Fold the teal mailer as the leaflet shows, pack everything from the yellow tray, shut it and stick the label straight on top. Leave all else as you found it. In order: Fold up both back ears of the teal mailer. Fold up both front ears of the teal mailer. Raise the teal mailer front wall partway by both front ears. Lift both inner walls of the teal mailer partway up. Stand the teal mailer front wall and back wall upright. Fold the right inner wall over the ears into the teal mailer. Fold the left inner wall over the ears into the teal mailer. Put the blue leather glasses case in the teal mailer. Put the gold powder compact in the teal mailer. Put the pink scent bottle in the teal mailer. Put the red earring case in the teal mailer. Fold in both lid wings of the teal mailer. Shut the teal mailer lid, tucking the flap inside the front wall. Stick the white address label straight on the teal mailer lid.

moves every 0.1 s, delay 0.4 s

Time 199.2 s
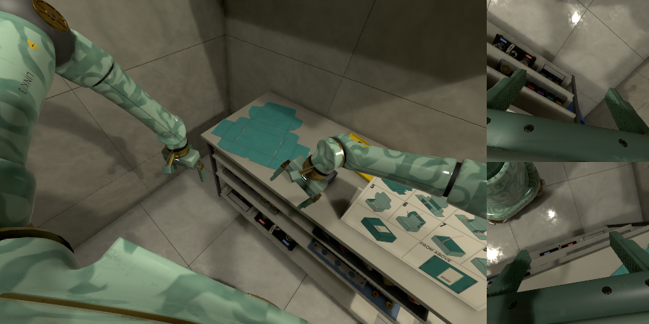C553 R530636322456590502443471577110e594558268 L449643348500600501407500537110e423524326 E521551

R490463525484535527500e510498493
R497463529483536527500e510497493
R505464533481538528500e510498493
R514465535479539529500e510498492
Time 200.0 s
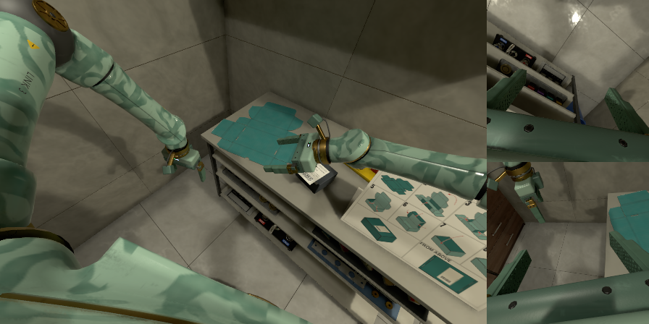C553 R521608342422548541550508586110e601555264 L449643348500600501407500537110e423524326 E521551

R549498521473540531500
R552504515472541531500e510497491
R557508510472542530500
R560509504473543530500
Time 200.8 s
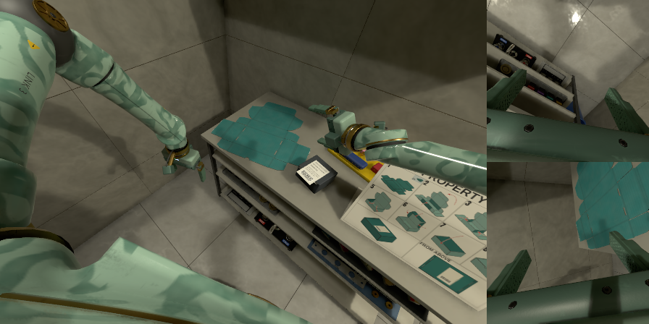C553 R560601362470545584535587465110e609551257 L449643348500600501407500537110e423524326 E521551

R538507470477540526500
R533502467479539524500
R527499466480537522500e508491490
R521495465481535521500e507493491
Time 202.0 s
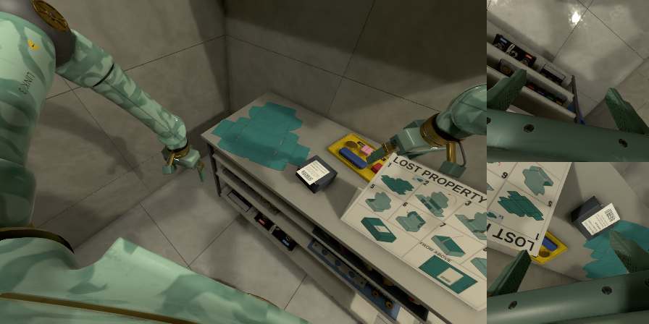C553 R599602326497597525400499494110e620542243 L449643348500600501407500537110e423524326 E521551

R499491486493507505500e502497496
R499492490495506504500e501498498
R499494493496504503500
R500497495
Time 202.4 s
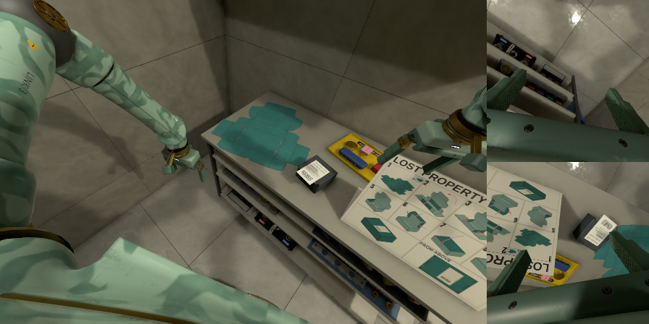C553 R599597316488599511402486517110e622540240 L449643348500600501407500537110e423524326 E521551

R500499498
hold
hold
hold
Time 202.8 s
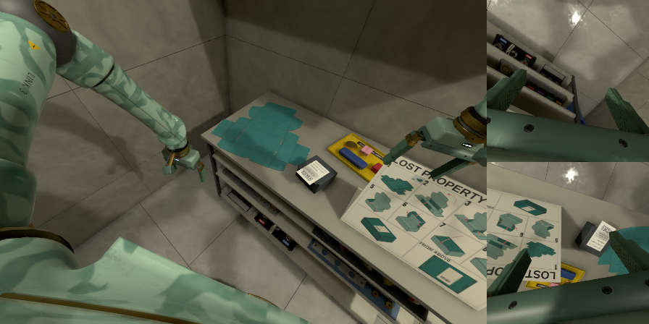C553 R599595312483598505405483526110e622540239 L449644348500600501407500537110e423525326 E521551

L499499500
L498498501500499500500
L495495502501498500500
L491491503501496500500
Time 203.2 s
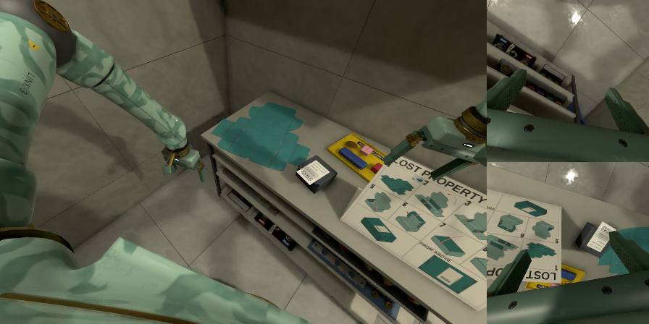C553 R599595312483598505405483526110e623539239 L449644348500600501407500537110e423525326 E521551

L487487504501494501500
L484483505501492501500
L481480505501491500500e486483491
L479478504501489500500
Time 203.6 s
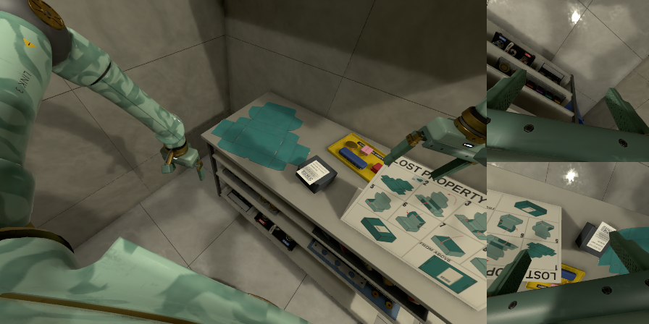C553 R599595312483598505405483526110e623539239 L447642348500600502407499535110e422524326 E521551

L478476503501488499500
L477474501500486498500
L477474497499485497500e476482481
L479474493499484496500
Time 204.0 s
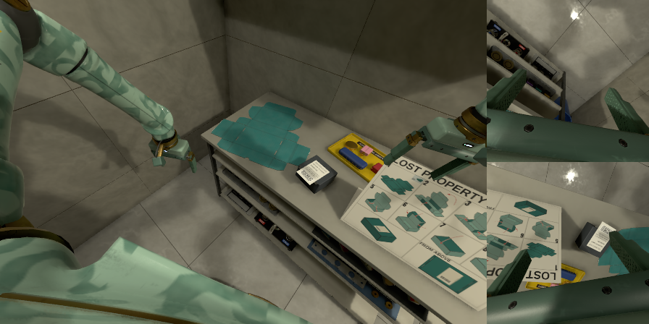C553 R599595312483598505405483526110e623539239 L440634351500600503403499524110e417518323 E521551

L482475491499483494500
L486476487498483492500
L491478483497483490500
L497480481495483489500
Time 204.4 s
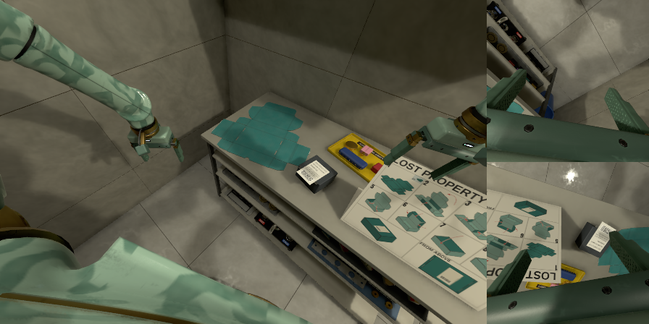C553 R599594312483598505405483526110e623539239 L430623351503600503400503502110e407510316 E521551

L503483480494483487500
L508485480494485485500e470509470
L512488481494487484500e469518470
L514492483494490484500e471525473
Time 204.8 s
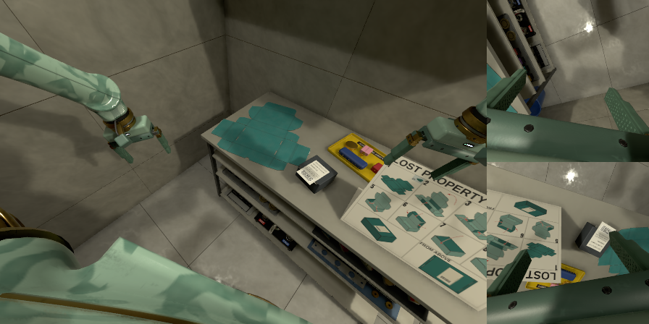C553 R599594312483598505405483526110e623539239 L425613345516599502404516476110e393505304 E521551

L515496486495493485500e474532477
L517501490495496487500e478540483
L520506492495499489500e484545490
L525509495495502490500e490548497
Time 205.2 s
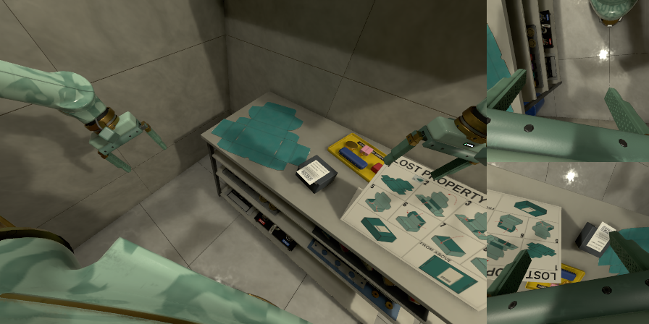C553 R599594312483598505405483526110e623539239 L428607337537593499417533455110e380509291 E521551

L530509497496505491500e496548505
L536507498497507493500
L542505499498510495500e510543518
L544503499499512496500e517539524
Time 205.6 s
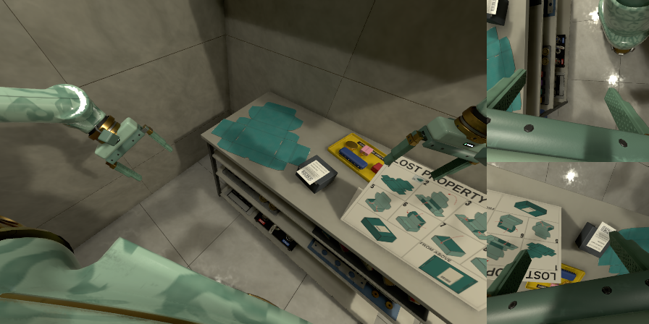C553 R599594312483598505405483526110e623539239 L437608332554584494427544448110e370525284 E521551

L546499501501513498500e521528528
L545496501502514500500e526523531
L544493502504515502500e529516533
L540491503506515504500e531508533
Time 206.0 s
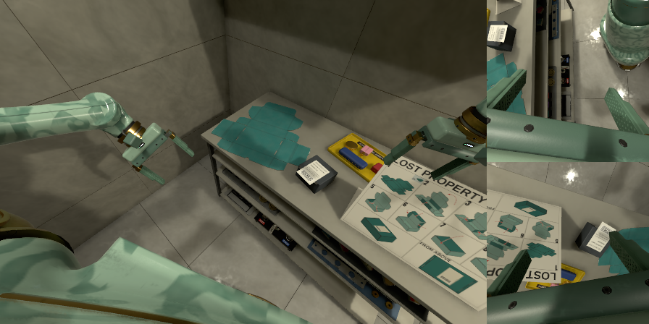C553 R599594312483598505405483526110e623539239 L453612331561578482425548455110e372545289 E521551

L537489504508515505500e532501532
L533488505509514506500e532495530
L529487506509513508500e532491528
L525487507510512508500e531487525
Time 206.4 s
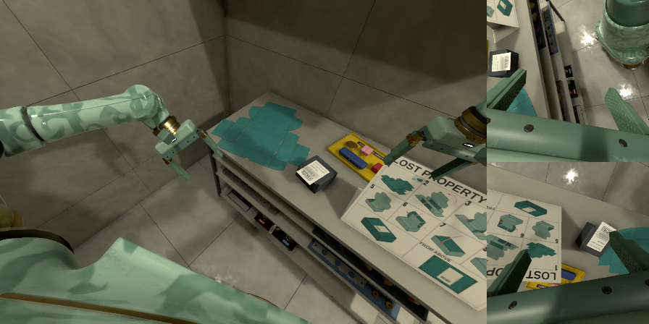C553 R599594312483598505405483526110e623539239 L472610331555579473417549474110e383556302 E521551

L522486507511510508500e529484521
L518486507511509508500e527483518
L515486508510508508500e524482515
L513487508510507508500e521482512
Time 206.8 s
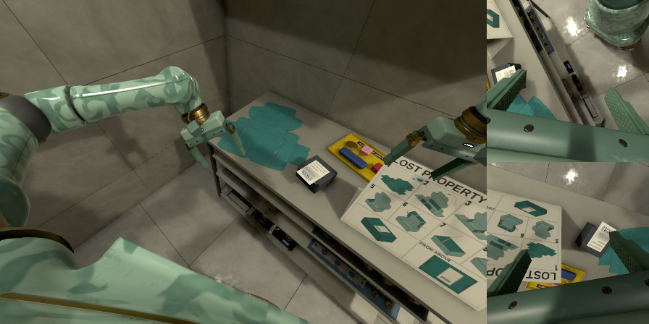C553 R599594312483598505405483526110e623539239 L486605333540588474409541498110e397554315 E521551

L510488508509505507500e518483509
L508489506508504505500e516486507
L506491505507503504500e512488505
L504493504505502503500
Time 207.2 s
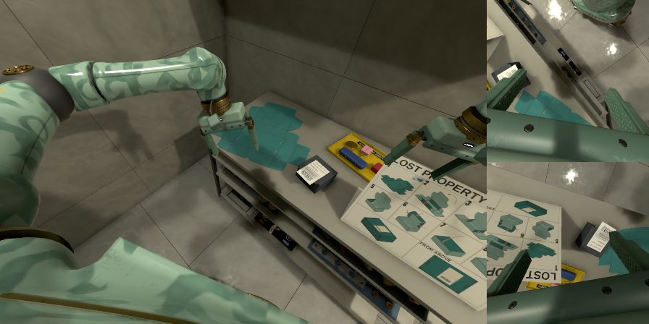C553 R599594312483598505405483526110e623539239 L494599337526595484406529516110e409547322 E521551

L502495502503502502500
hold
L500499500
hold
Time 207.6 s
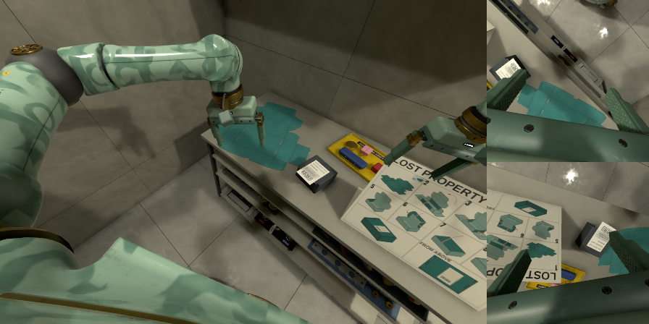C553 R599594312483598505405483526110e623539239 L497595339518598494405519524110e416541326 E521551

hold
L500500499
hold
hold
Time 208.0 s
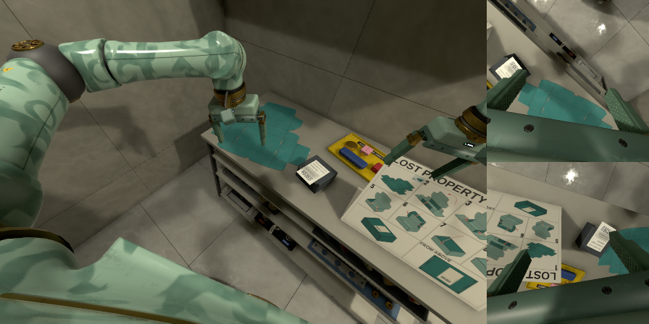C553 R599594312483598505405483526110e623539239 L498594340517598495405518526110e418539326 E521551

L499500499
hold
hold
L500499499
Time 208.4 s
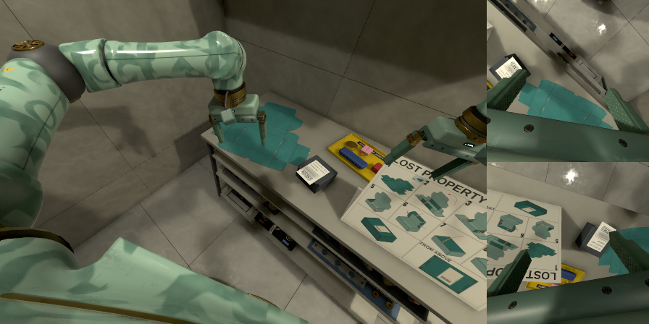C553 R599594312483598505405483526110e623539239 L498594340517598495405518526110e418539326 E521551

hold
hold
B501502499
B504507498
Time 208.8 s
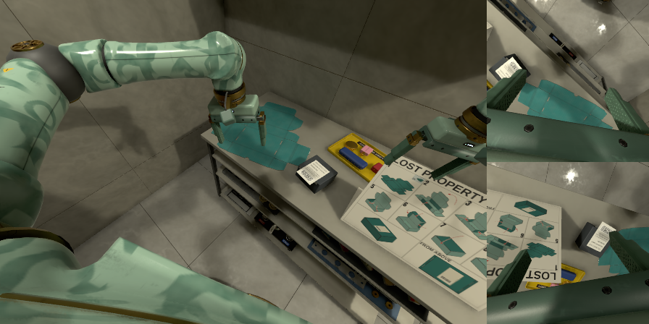C553 R599594312483598505405483526110e623539239 L498594340517598495405518526110e418539326 E521551

B507512496
B510516494
B512521493
B514525491
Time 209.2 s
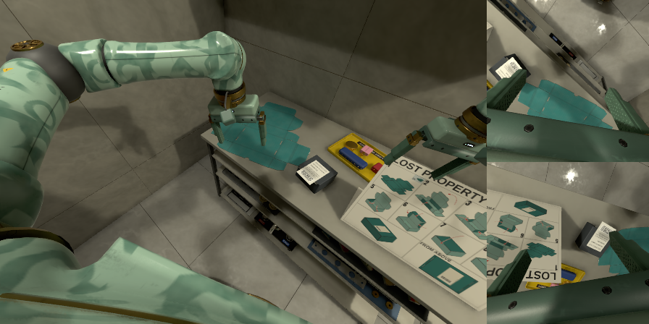C553 R599594312483598505405483526110e623539239 L497594340517598495405518526110e417539326 E521551

B516529490
B519532489
B521536488
B523539486
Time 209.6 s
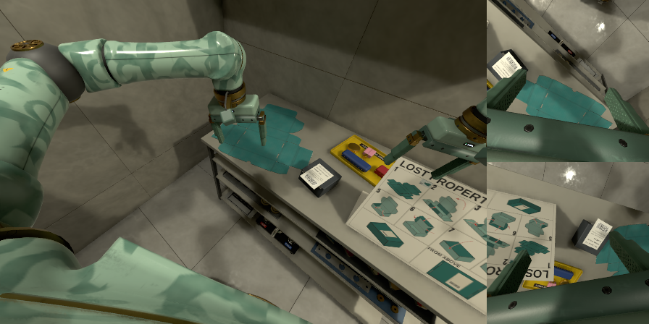C553 R599594312483598505405483526110e623539238 L497594340517598495405518526110e418539325 E521551

B524541485
B526543485
B526544485
B527545484
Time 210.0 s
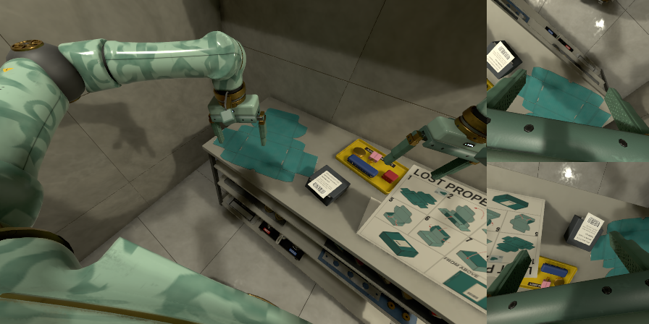C553 R599594312483598505405483526110e624539237 L498594340517598495405518526110e418539324 E521551

B527546484
B527546484
B527546484
B526544484
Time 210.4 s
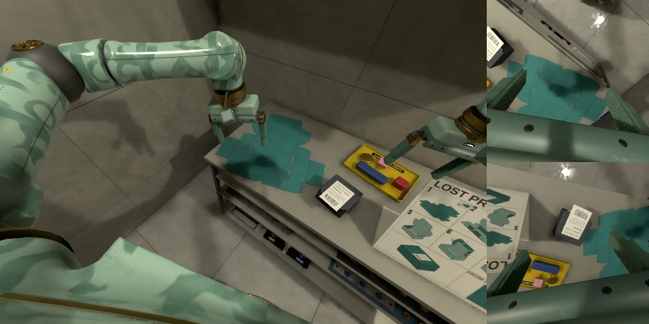C553 R599594312483598505405483526110e624539237 L498594340517598495405518526110e419539323 E521551

B525542485
B524541486
B523539487
B521536488
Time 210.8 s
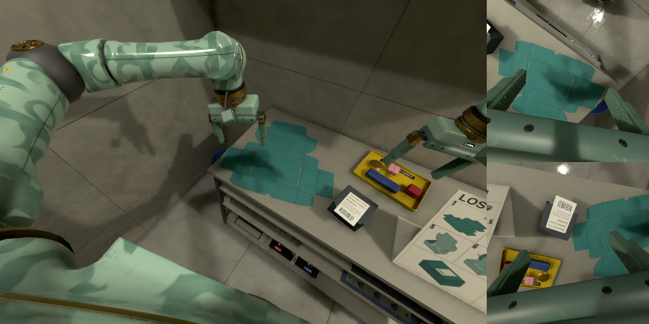C553 R599594312483598505405483526110e624539237 L498594340517598495405518526110e419539323 E521551

B519532489
B516528490
B514524491
B512521493
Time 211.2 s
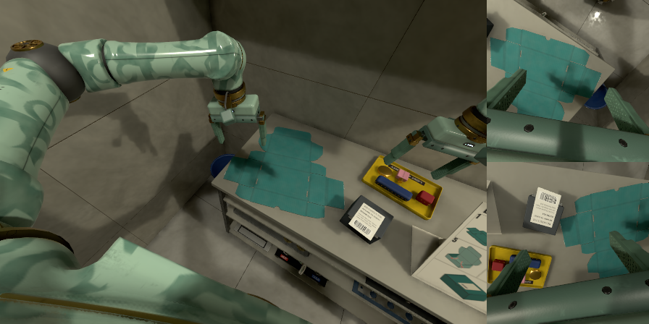C553 R599594312483598505405483526110e624539237 L498594340517598495405518526110e419539324 E521551

B509516494
B506511496
B504506498
hold
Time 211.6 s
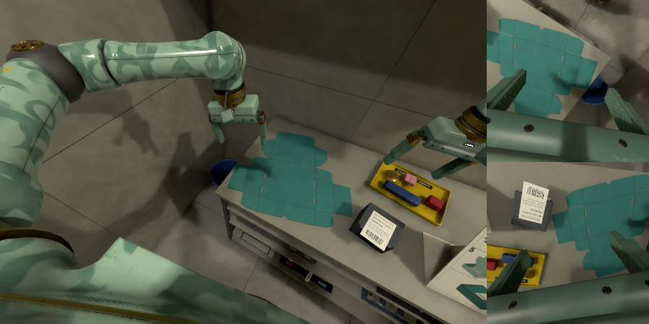C553 R599594312483598505405483526110e623539238 L498594340517598495405518526110e418539325 E521551

hold
hold
hold
hold
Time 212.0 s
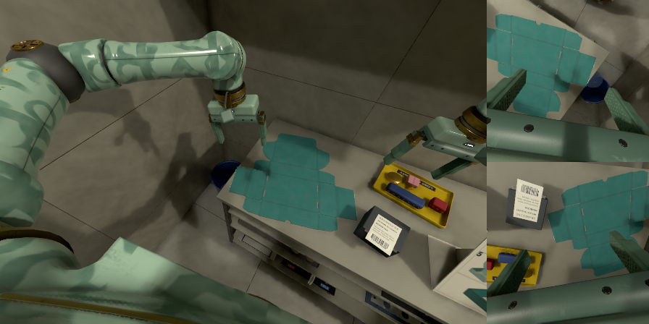C553 R599594312483598505405483526110e623539238 L498594340517598495405518526110e418539326 E521551

hold
R500502500 L500502500
R500508500e501510501 L500508500e500507501
R500514500e502518501 L500514500e500513503
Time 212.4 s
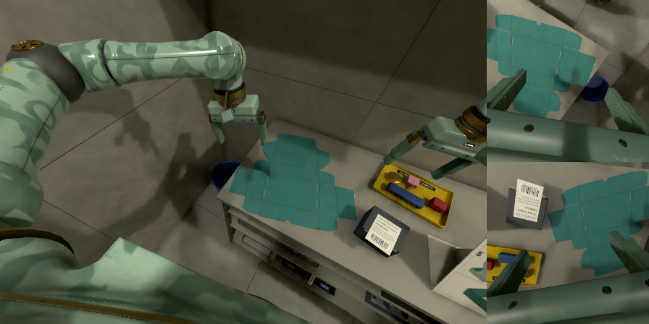C553 R599594312483598505405483526110e623539239 L498594340517598495405518526110e418539326 E521551

R500520500e503523501 L500520500e499519504
R500523500e503524501 L500523500e499521504
R500524499e503523502 L500523500e500521504
R500521499e503522502 L500521499e500520504
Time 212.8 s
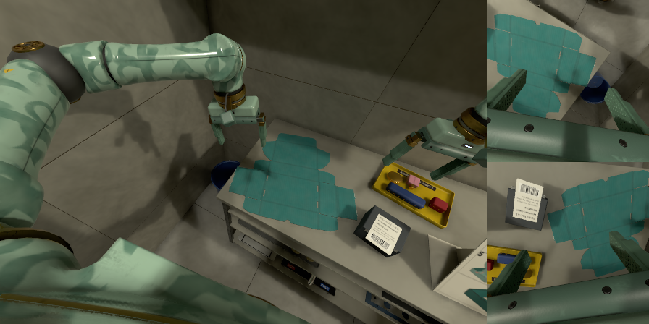C553 R599595312483598505405483526110e623539239 L497595339517598495405518526110e418539326 E521551

R500518500e503520502 L500518499499500500500e500518504
R500517500499500500500e503519502 L499517500e499517504
R500518500e504519502 L499518500e499518504
R499521499e504522501 L500521499e500521505
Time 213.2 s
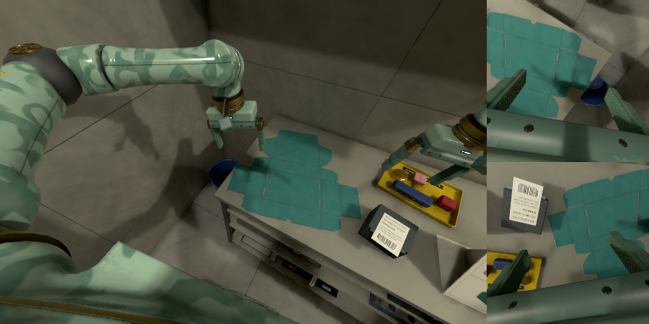C553 R598597309483598505405483526110e623541236 L496597337517598495405518526110e416539325 E521551

R499519500e504521501 L500519500e500520505
R500517500e504520501 L500517500e499519505
R500518499e505521501 L500518499e499519505
R500520499e505522501 L500520499e499521506
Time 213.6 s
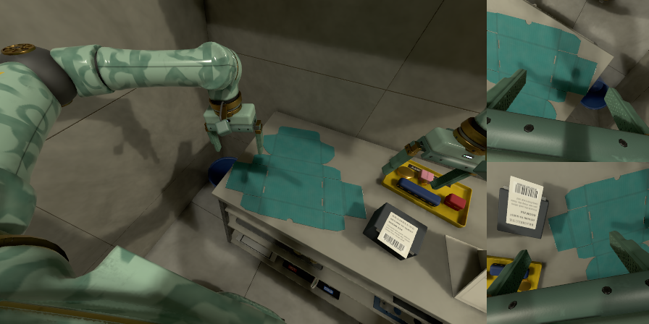C553 R597597306483599504405483526110e623541234 L495597334517598494405518526110e415539324 E521551

R500522500e505523501 L500522500e499522506
R499521500e505523501 L500521500e499522506
R499520499e505523501 L499520499e499521506
R500518499e505522501 L499518499e499520506
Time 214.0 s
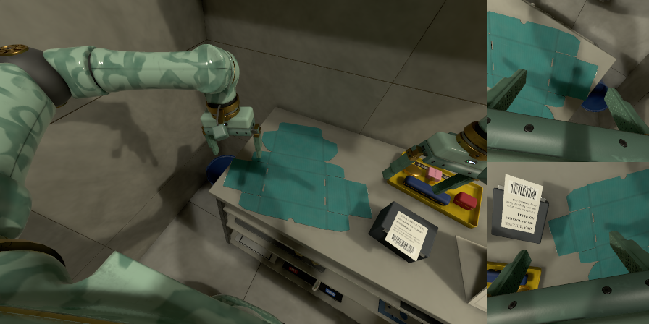C553 R595596303483599504405483526110e624542231 L494596330517598494405518526110e413538322 E521551

R500517499e505521501 L500517499e499519506
R500513499501500500500e505518501 L500513499501500500500e499516506
R500506499e504512500 L500507499e499510504
L499501499
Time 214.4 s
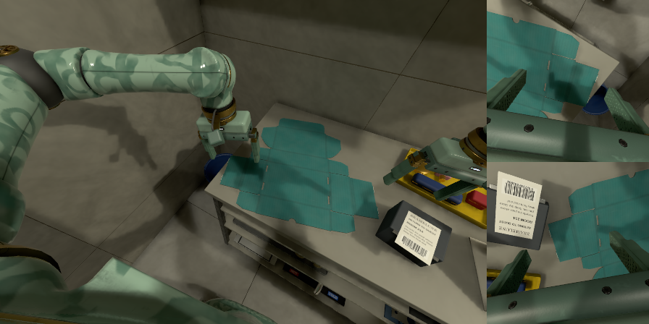C553 R593596299483599504405483526110e624542228 L492596326517598494405518526110e411538321 E521551

hold
R499500499
hold
hold
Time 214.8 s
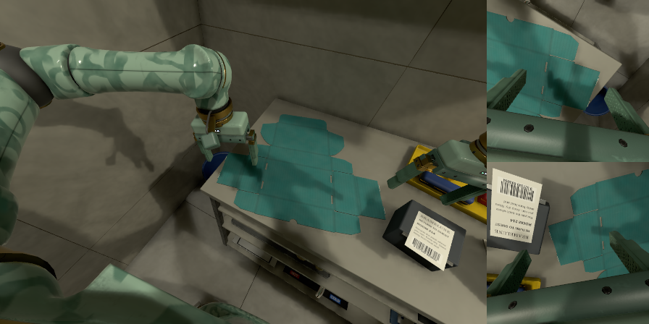C553 R592593295483599505405483526110e625542224 L491593323517598495405518526110e409538319 E521551

E494500
E473498
E444497
E422495
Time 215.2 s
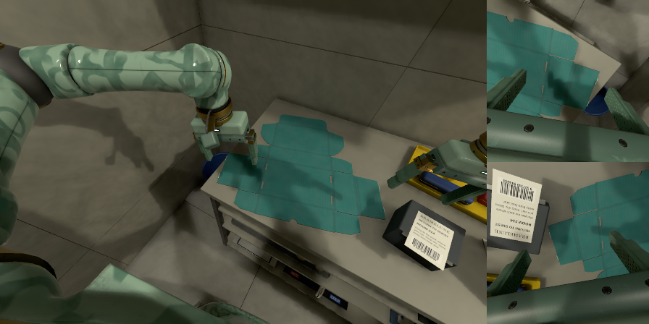C553 R592593295483598505405483526110e625542224 L491593323517598495405518526110e409538320 E521551

E419495
E439496
hold
hold
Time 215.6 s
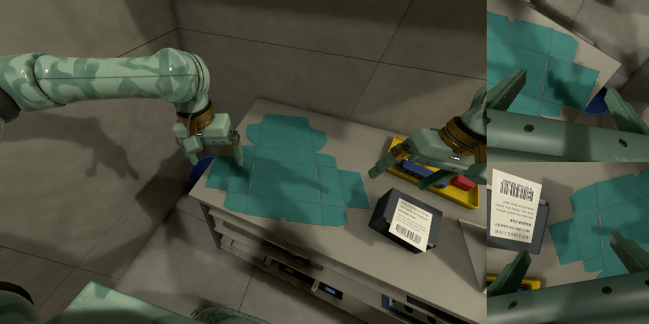C553 R582593308483598502402483512110e624543242 L478593321517598497402518513110e397538307 E513551

hold
hold
hold
hold
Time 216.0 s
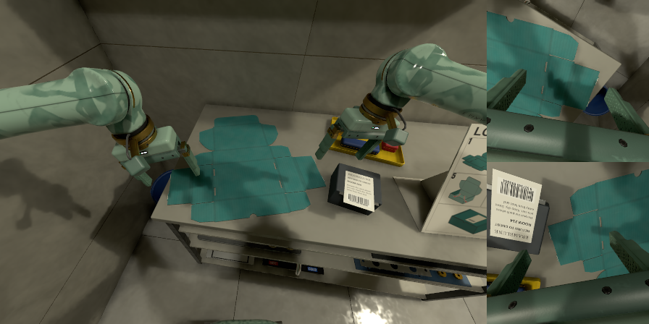C552 R559594326483598498402483488110e617543273 L455594314517598502402518488110e381538280 E499550

R491513517500500499460 L500513518500500501460
R482527534500500498460 L501526537500500502460
R477535542500500497460 L500533547499500502460
R478534541501500497483 L500533547500500502488
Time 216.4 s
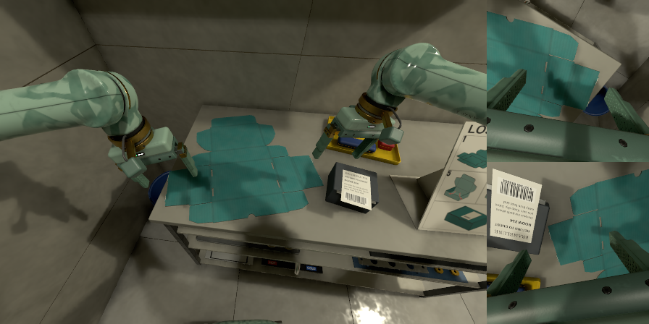C552 R558594327483598498402483487110e616543274 L454594313517598502402518487110e380538279 E498550

R478532540 L500531545501500503500
R478532540501500498500 L501531544501500503500
R478533542502501497500 L501532546501500503500
R479531540502501497500 L500531544501500502500
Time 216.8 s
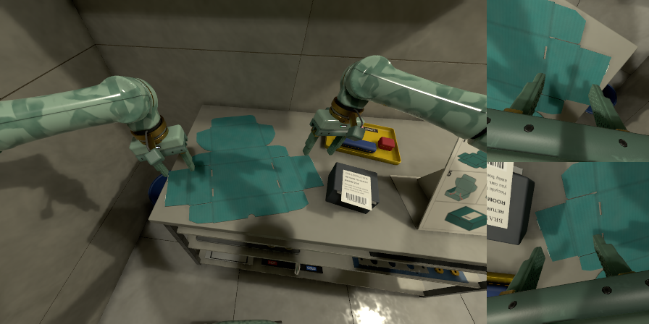C552 R551605341486599497402485487060e606547283 L455604328515599501402515487060e387543284 E498550

R483525531 L500524535501500502500
R488518523 L500517525
R491514519502500498500 L501513520501500501500
R493510512 L501509514501500501500
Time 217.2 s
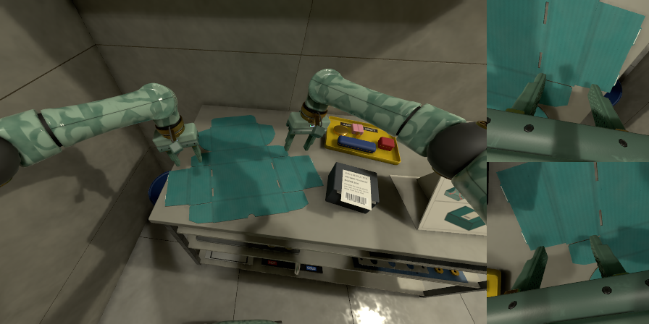C552 R543619359489599497401489487060e585555295 L455618348511599500401511487060e401551292 E498550

hold
L500499501
hold
hold
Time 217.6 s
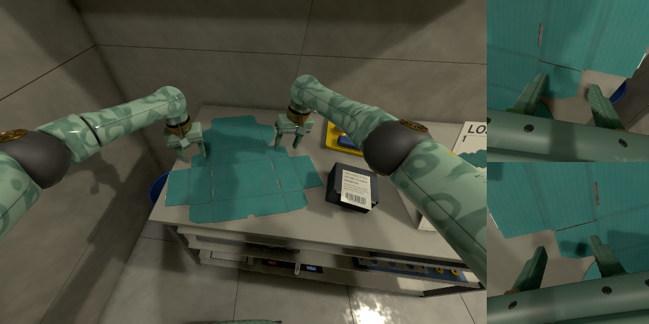C552 R537627368491600498401490487060e561557300 L456626359509600500401509487060e415557296 E498550

hold
L500499500
hold
L500499500
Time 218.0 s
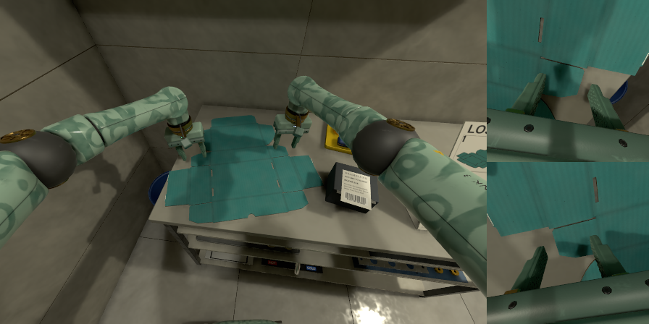C552 R537628369491600499401491487060e556557300 L456626359509600501401509487060e417557297 E498550

hold
hold
R500498500 L500498500
Re508502502 Le497500501
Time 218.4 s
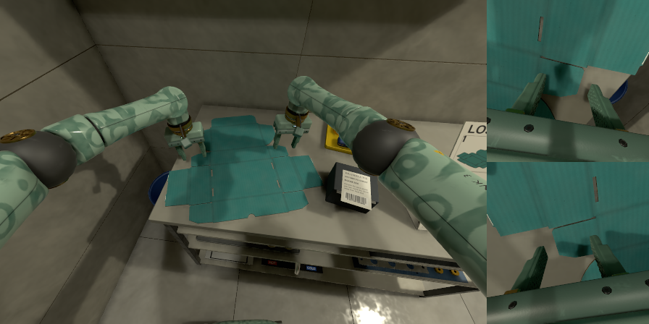C552 R537628369491600499401491487060e556557300 L455626360509600501401509487060e417557297 E498550

Re519506504 Le493502503
Re522509505 Le491505503
Re518509504 Le492506503
R500499499e512507503 L500499499
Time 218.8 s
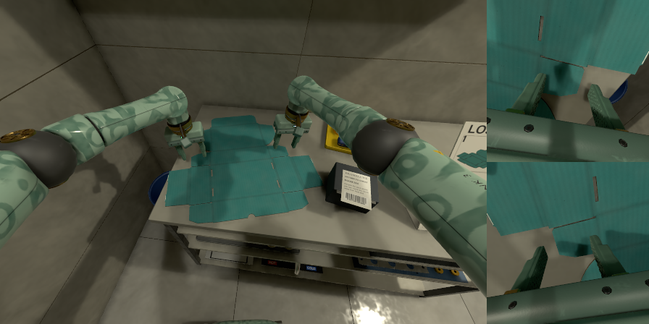C552 R537627369491600499401491487060e555557300 L455626360509600501401509487060e417557297 E498550

Re505503502
hold
hold
hold
